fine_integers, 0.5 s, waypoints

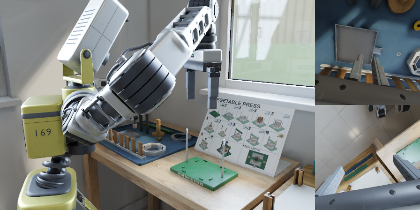R 330 -301 403, 0 0 -100, 0 100 0, 110. L 311 560 128, 1 0 -100, 34 -94 0, 21. Base. Camera 42 -881 535, 28 93 -22, 96 -29 -2
32985,-30078,40340,-5,-31413,-12,11000,31111,56033,12793,-30936,-5458,-116,2051,0,0,0

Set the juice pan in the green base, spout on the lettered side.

32991,-30062,40378,3,-31414,-5,11000,25554,65563,5416,-30719,-6433,-24,2051,-1,-2,-5
